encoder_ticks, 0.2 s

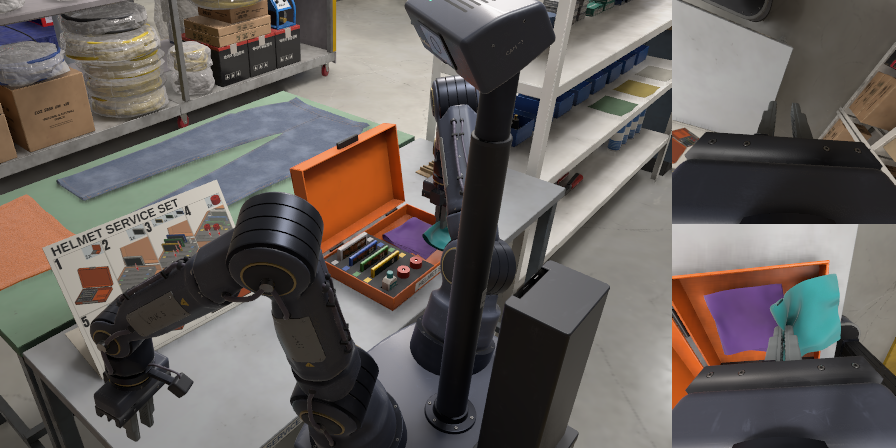R joints 19 34 -41 90 13 47 -149, 356 -551 84, 0 1 -100, -100 -1 0, 3. L joints 21 -3 -12 122 -22 46 -6, 296 403 182, 9 3 -100, -25 97 0, 20. Torso joints 549. Base. Camera -364 670 976, 56 -62 -54, -74 -67 0
2269,2437,1587,3075,2192,2583,347,3,2285,2018,1907,3438,1803,2567,1975,20,549,0,0,2048

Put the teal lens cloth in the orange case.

2276,2477,1604,3031,2203,2588,366,5,2285,2017,1907,3438,1802,2568,1975,20,549,0,0,2048
